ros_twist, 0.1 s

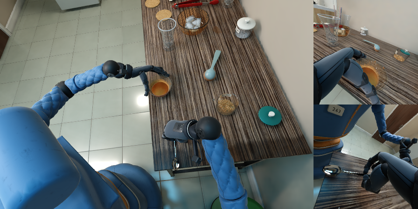R 479 -137 46, 1 1 -100, -30 95 0, 0, tips 17 35 108, 24 51 109, 6 44 65, -13 42 58. L 640 82 48, 0 -77 -64, -100 0 -1, 96, tips 18 30 111, 29 -107 123, 6 -106 124, -17 -102 121. Camera 345 -272 741, 27 37 -89, 64 -76 -13

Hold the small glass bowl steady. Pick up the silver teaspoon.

right_twist: {linear: {x: 0.106, y: -0.059, z: 0.117}, angular: {x: 0.05, y: -0.16, z: -0.59}}
right_gripper: {position: 0.000}
right_thumb: {thumb_x: 0.000, thumb_y: 0.000, thumb_z: 0.000}
right_index: {index_x: 0.000, index_y: 0.000, index_z: 0.000}
right_middle: {middle_x: 0.000, middle_y: 0.000, middle_z: 0.000}
right_ring: {ring_x: 0.000, ring_y: 0.000, ring_z: 0.000}
left_twist: {linear: {x: 0.000, y: 0.000, z: 0.000}, angular: {x: 0.00, y: 0.00, z: 0.00}}
left_gripper: {position: 0.096}
left_thumb: {thumb_x: 0.000, thumb_y: 0.000, thumb_z: 0.000}
left_index: {index_x: 0.000, index_y: 0.000, index_z: 0.000}
left_middle: {middle_x: 0.000, middle_y: 0.000, middle_z: 0.000}
left_ring: {ring_x: 0.000, ring_y: 0.000, ring_z: 0.000}
